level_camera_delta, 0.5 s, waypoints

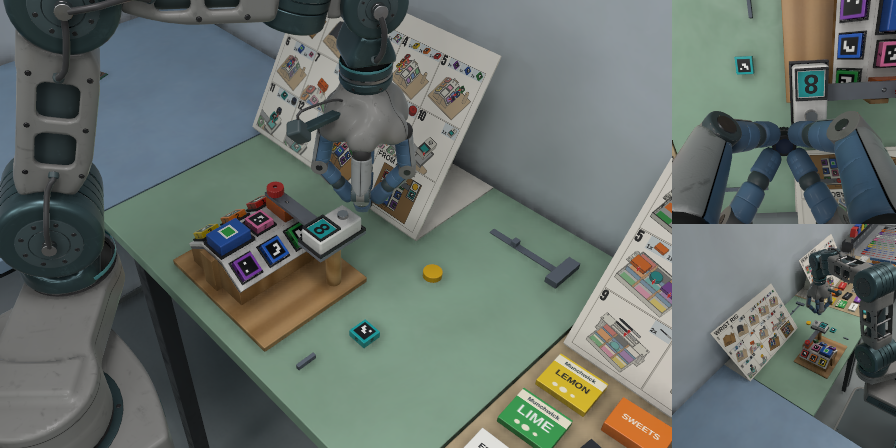R 30 563 679, 0 100 0, 10 0 99, 17, tips 0 -18 157, 18 0 157, 0 18 157, -17 0 157. Base. Camera 747, -1 67 74, 100 1 0

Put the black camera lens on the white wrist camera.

R474513520499465501485t500509496i486500493m500486493r515500493 B500500500
